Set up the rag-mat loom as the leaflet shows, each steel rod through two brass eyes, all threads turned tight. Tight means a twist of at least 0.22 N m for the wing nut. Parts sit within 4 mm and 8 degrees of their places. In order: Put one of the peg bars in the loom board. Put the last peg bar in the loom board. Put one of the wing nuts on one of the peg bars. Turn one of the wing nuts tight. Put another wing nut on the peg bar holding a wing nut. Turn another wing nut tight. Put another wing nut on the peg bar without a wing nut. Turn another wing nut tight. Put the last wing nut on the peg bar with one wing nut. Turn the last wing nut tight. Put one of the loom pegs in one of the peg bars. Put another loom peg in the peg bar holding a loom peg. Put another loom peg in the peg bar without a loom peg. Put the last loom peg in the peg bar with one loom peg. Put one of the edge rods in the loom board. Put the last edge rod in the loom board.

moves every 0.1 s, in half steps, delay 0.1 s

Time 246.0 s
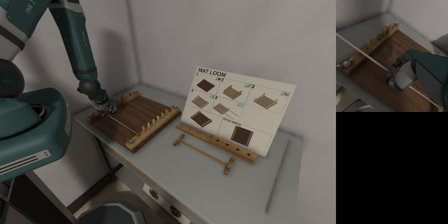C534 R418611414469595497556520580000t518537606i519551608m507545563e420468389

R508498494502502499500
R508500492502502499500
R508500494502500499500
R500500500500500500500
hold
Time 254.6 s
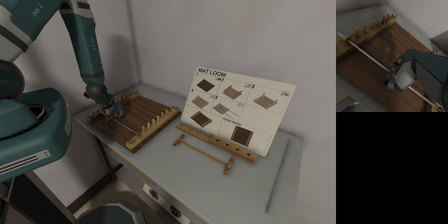C534 R426616410473596492556523580007t518531607i518563608m507544574e427472390

R524456494504508499500t500498500i500502500
R555460477513520497500
R585472466516530494500
R601484459514536495500
R608488457512538495500
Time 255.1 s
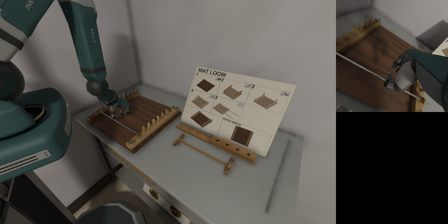C534 R438607406476597504568514572010t518530607i518565608m507544574e432465382

R611490453510538494500
R611490453510538492500
R611492453513536491500
R609492451514534485500
R609492451517534482500
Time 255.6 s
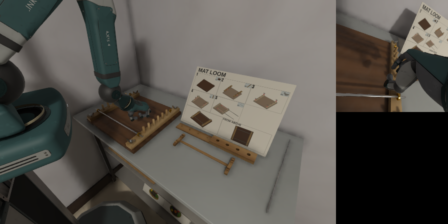C534 R465605396485597521589504546010t518529607i518565608m507544574e449465372

R609494451517532480500
R609498453518530478500
R607500452517528475500
R607502452517526473500
R607502452518526469500
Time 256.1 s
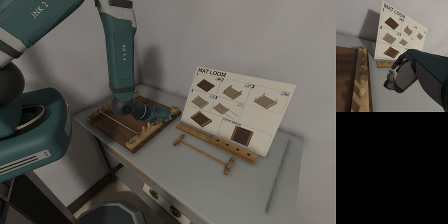C534 R493603386510593536596482520010t518529607i518565608m507544574e465472362

R607502452517524467500
R606504454514522470500
R606504454510520476500
R608502455508520484500
R608502455505518489500
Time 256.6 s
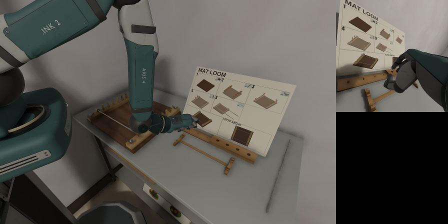C534 R521603375538582543591458498010t518529607i518565608m507544574e478484353

R608502457501516494500
R608500457501516496500
R608500457501514496500
R608502455501514496500
R608504457501514502500
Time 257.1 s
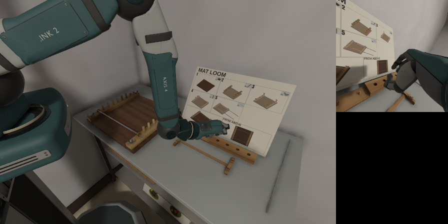C534 R549604365548579539588454485010t518529607i518565608m507544574e484489343

R610504457499512512500
R610504455497512522500
R612504456497510528500
R614504456496510532500
R614504456498510534500
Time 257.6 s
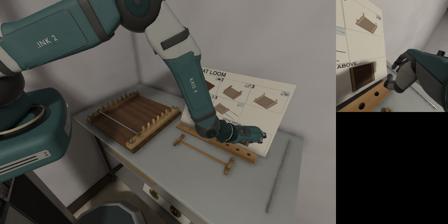C534 R577605355538586533592469476010t518529607i518565608m507544574e487493336

R610504457498510534500
R605504458498508532500
R594504462497506528500
R576502469498506524500
R549502477500504516500
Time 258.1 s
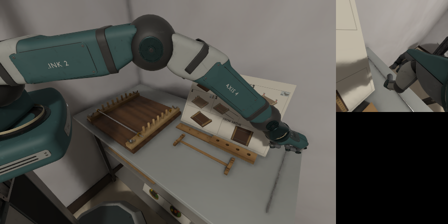C534 R603607346515594529595495469010t518529607i518565608m507544574e492510331

R523500489
hold
R500500500500500500500
hold
hold
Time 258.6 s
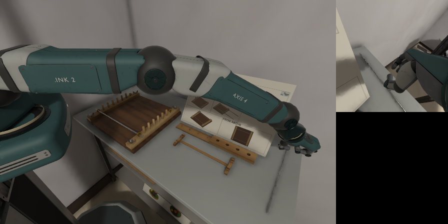C534 R607607344510595529595500468010t518529607i518565608m507544574e493523329

R500502500
R500514500e500514500
R500532500e500532500
R500546500e500546500
R500552500e500552500
R500552500e500552500
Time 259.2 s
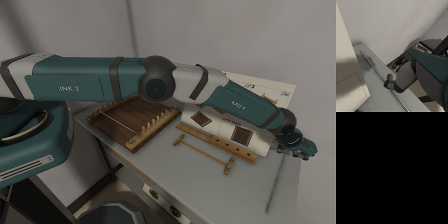C534 R607613344510595529595500468010t518529607i518565608m507544574e493529329

R500544500e500544500
R500528500e502526499
hold
hold
hold
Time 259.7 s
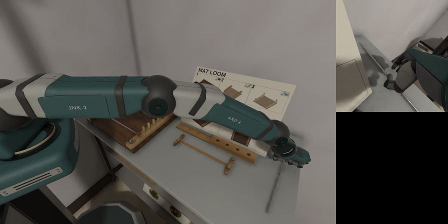C534 R607622344510595529595500468010t518529607i518565608m507544574e493538329

hold
hold
R495512503
R492524506
R494532507
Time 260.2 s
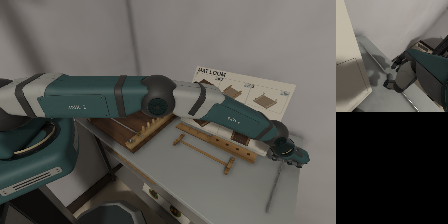C534 R607624344510595529595500468010t518529607i518565608m507544574e493538329

R497530503
R498520500
R500506500
hold
Rt500505500i501495500
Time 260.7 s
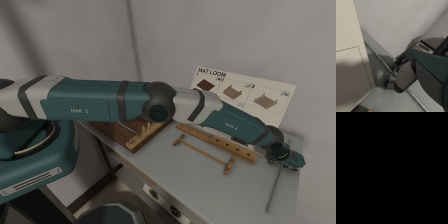C534 R606628344510595529595500468010t518529606i518565608m507544574e492542330

hold
Ri500495500
Ri500495500
Ri500495500
Rt500501500i501495500
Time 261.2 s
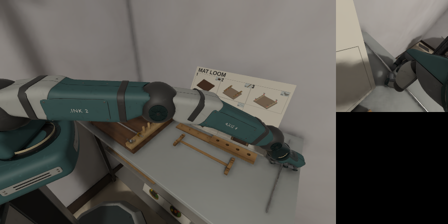C534 R606628344510595529595500468001t518534606i518557608m507544574e492542330

Rt500503500i501495500
Ri501495500
Rt500499500i500499500
Rt500507495i501492494m500500498
Rt501516490i503485488m500500497
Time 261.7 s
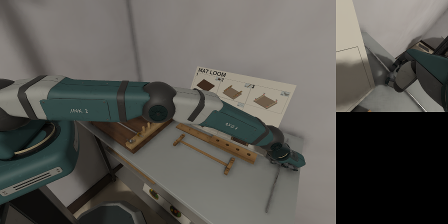C534 R606628344510595529595500468000t518535607i519554609m507544574e492542330

Rt503521486i505481485m500500497
Rt503520487m500500497
Rt503520488i504482487m500500497
Rt502516491i503485490m500500497
Rt502512494i503489493m500500497
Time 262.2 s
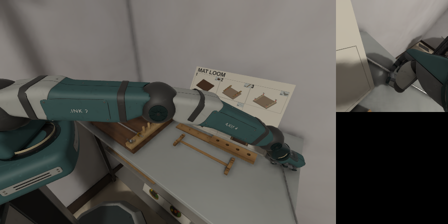C534 R606628344510595529595500468000t518537606i519552608m507544569e492543330

Rt502509495i502491494m500500497
R500500500m500500497
R500490492m500500497
R498478483500502498500m500500497
R498468477500502492500m500501498
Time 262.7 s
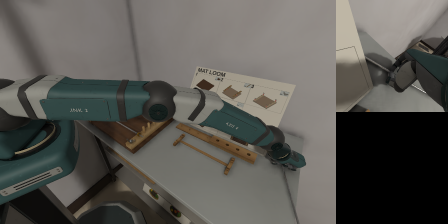C534 R606627343510595529595500468000t518537606i519552608m507544565e492542329

R494464474500504484500m500501498
R485458467500504473500t502512493i503489492
R473452460500506467500t502514492i503487491
R454442451499506463500t502516490i503485489
R442436444499508463500t502518488i504483487
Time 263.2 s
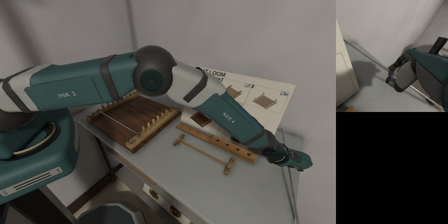C534 R601615333534589529590477463000t518538606i519552608m507545562e490517325

R435432438500508461500t503520487i505482485
R434434444499508463500t503521486i505481484
R425438463496506474500i505481484
R419444488498502485500t503520486
R416462524497496495500
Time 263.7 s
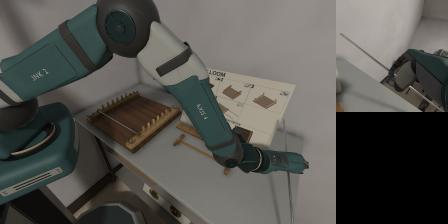C534 R586599322558578525579454459000t518538606i519552608m507545562e485501320

R419482558498490501500
R425494578497486503500
R429500585500484502500
R429502587500484502500
R428502589500482502500
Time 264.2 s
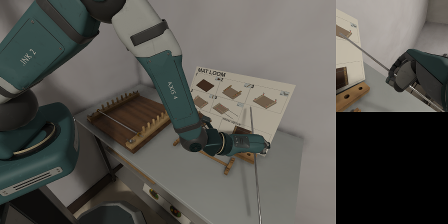C534 R565594337556578529582453467000t518538605i519552608m507545562e477488326

R430502592498480501500
R430502592497480503500
R428502591499480504500
R428502591500478502500
R428502591498478501500
